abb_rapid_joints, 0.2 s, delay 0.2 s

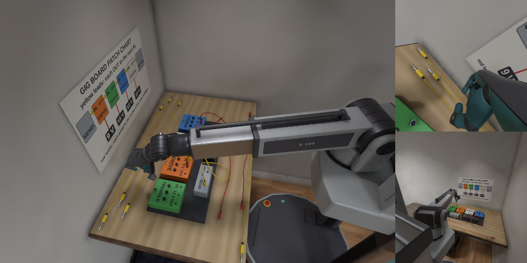R joints -22 84 172 -21 -49 17, 768 237 135, 5 -19 -98, 98 18 2, 10, tips 18 28 104, 18 68 105, 6 36 86, -8 32 78, -18 32 70. Torso joints 695. Base. Camera 368 641 902, 25 -65 -72, -94 -34 -1
MoveAbsJ [-21.6,83.7,171.5,-21.1,-49.2,16.6], vmax, fine, tool0;
g_MoveTo 9.5;
Set_thumb [17.5,27.7,103.8];
Set_index [17.8,68.2,105.3];
Set_middle [5.9,36.3,86.3];
Set_ring [-8.4,31.6,78.1];
Set_little [-18.1,32.3,70.0];
Set_torso [694.6];
Set_base [0.0,0.0,0.0];

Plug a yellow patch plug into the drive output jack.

MoveAbsJ [-20.5,80.9,186.5,-8.3,-43.1,15.2], vmax, fine, tool0;
Set_thumb [17.5,27.5,103.8];
Set_index [17.0,67.3,105.1];
Set_middle [5.8,36.0,86.1];
Set_ring [-9.0,31.2,77.0];
Set_little [-17.8,32.2,70.3];
